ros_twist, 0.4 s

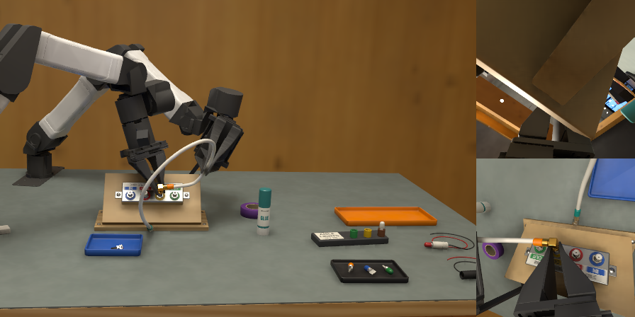R 434 -32 904, 31 -7 -95, -87 -42 -25, 11. L 526 -33 948, 1 -100 -7, 90 4 -44, 6. Camera 636 -1193 1255, -4 97 -23, 100 5 5

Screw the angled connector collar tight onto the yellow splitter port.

right_twist: {linear: {x: -0.001, y: 0.007, z: -0.007}, angular: {x: 0.02, y: 0.00, z: 0.00}}
right_gripper: {position: 0.001}
left_twist: {linear: {x: -0.001, y: 0.010, z: -0.012}, angular: {x: 0.00, y: 0.00, z: 0.00}}
left_gripper: {position: 0.005}
